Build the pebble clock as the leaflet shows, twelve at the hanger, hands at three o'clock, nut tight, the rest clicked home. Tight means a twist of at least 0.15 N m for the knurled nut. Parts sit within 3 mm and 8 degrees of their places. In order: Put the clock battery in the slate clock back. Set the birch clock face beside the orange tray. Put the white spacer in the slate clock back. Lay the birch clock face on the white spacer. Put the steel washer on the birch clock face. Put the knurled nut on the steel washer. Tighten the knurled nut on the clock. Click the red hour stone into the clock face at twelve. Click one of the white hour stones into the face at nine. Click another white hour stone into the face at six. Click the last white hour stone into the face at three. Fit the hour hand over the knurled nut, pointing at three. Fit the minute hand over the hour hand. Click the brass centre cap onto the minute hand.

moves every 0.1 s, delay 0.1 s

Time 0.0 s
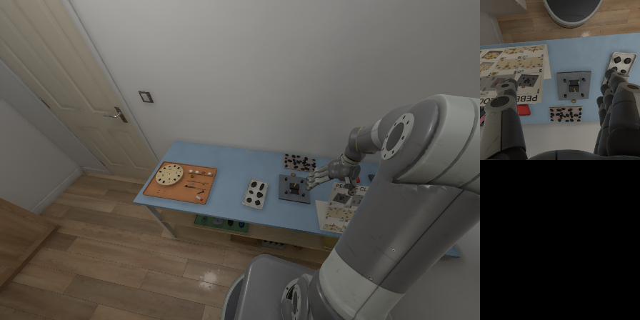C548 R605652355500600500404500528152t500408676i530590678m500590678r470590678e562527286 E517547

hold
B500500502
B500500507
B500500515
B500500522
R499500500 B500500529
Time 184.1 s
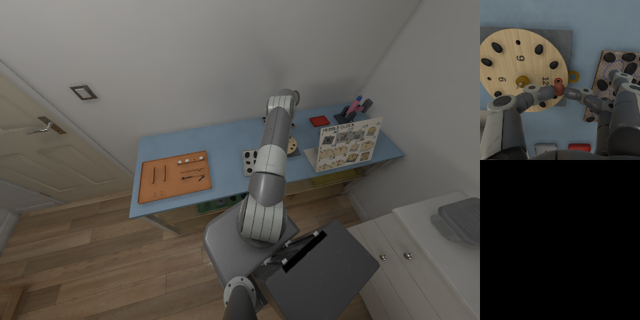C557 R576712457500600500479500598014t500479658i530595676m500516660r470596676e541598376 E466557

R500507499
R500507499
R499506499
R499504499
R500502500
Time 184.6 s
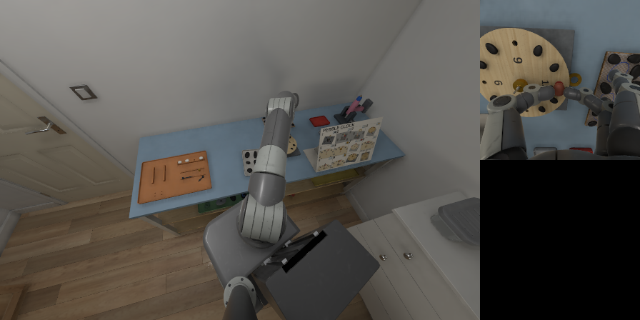C557 R576716456500600500479500598014t500479658i530595676m500516660r470596676e541600376 E466557

R500501500499500500500
R500502500
R500504500
R500504500
R500504500
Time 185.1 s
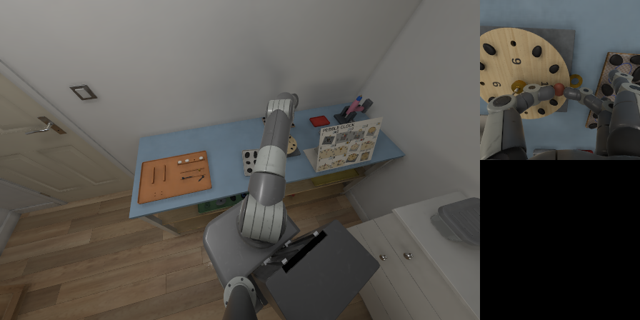C557 R576717456500600499479501598014t500479658i530595676m500516660r470596676e541602377 E466557

hold
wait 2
Rt500506497m500490495
Rt500509496i500501500m500486493
R500501500t500509495i500499500m500485492
R500502499t500510495i500499500r500499500
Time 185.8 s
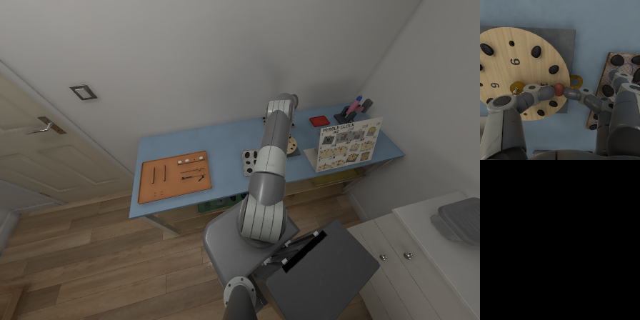C557 R576718457500600499479501598014t500479658i530595676m500516660r470596676e541603377 E466557

R500504499
R500505500
R500507500
R500508499
R500508499
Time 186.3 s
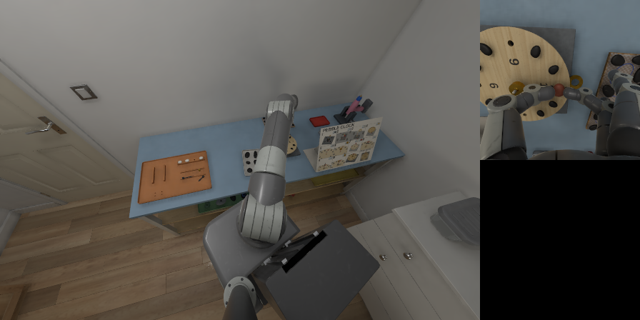C557 R576719457500600500479500598013t500480657i530595676m500516660r470595676e542603377 E466557

R500508499500500501500
R500509499
hold
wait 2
R500505500
R500502500
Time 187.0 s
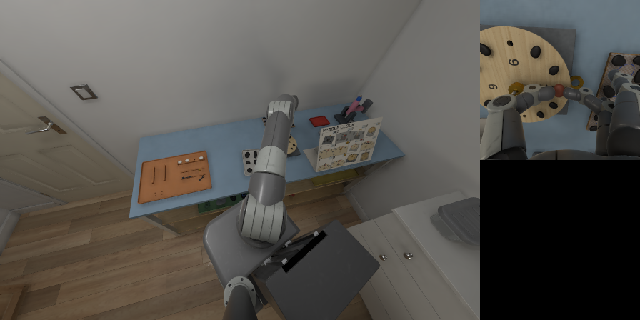C557 R576719457499600500479500598013t500480657i530595676m500516659r470595676e542604377 E466557

R500499500
R500497500
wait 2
Rt500506497m500488494
Rt500502499m500496498
Rt500499500m500501500
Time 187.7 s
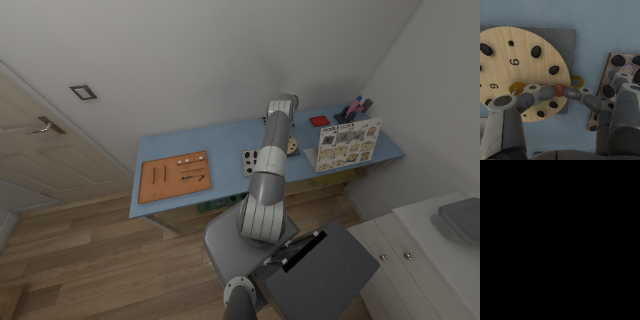C557 R576719456499600500479500598012t500480658i530595676m500516660r470595676e542603377 E466557

Rt500498500m500502500
Rt500497500m500504500
Rt500495500m500505500
Rt500495500i500514493m500507500r500514493
Ri500517491r500517491
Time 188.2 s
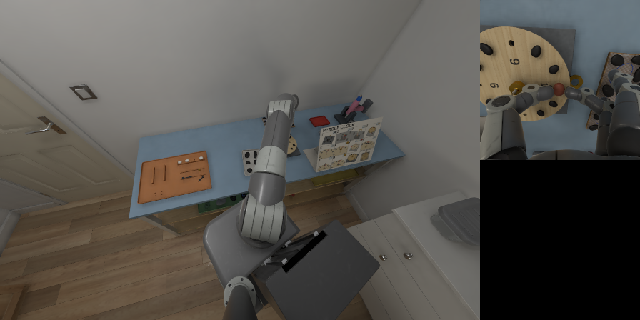C557 R576718457499600500479500598019t500477658i530595676m500519661r470595676e542603377 E466557

Ri500517490r500517490
Ri500516489r500516489
Ri500513490r500513490
Ri500509493r500509493
Ri500505496r500505496
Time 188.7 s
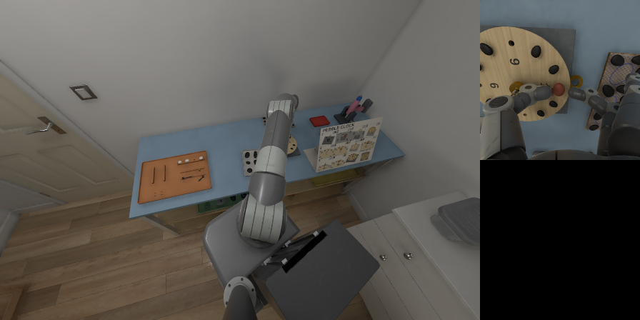C557 R576718456499600500479500598028t500473658i530618663m500524661r470618663e542603377 E466557

hold
R499498499
R497489499
R492480498
R479478493
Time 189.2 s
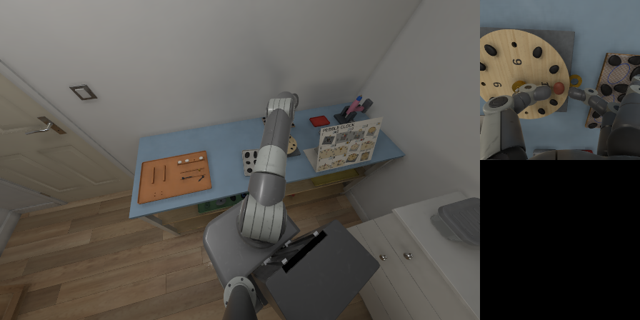C557 R576716456499600500479500598028t500473658i530625657m500524661r470625657e541601376 E466557

R465481488e473463497
R455487485
R451491484
R450493483
R450494483499499500500
